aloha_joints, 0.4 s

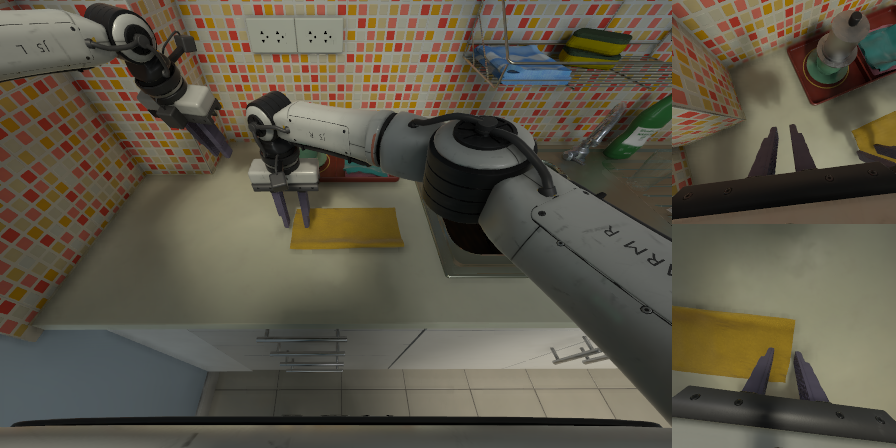R joints 88 -16 -100 40 -85 84 58, 523 95 25, 0 -3 -100, 2 100 -3, 37. L joints 110 38 -117 69 -74 63 13, 654 278 135, 33 -9 -94, -25 -97 1, 22. Torso joints 406. Base. Head 0 50. Camera 147 0 470, 64 0 -77, 0 -100 0
[1.918, 0.661, -2.037, 1.207, -1.298, 1.104, 0.234, 0.17, 1.544, -0.287, -1.743, 0.703, -1.480, 1.469, 1.008, 0.29, 0.406, 0.000, 0.000, 0.000, 0.001, 0.879]

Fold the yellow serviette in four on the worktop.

[1.918, 0.661, -2.036, 1.207, -1.298, 1.104, 0.234, 0.17, 1.521, -0.306, -1.757, 0.672, -1.490, 1.458, 0.999, 0.29, 0.406, 0.000, 0.000, 0.000, 0.001, 0.879]
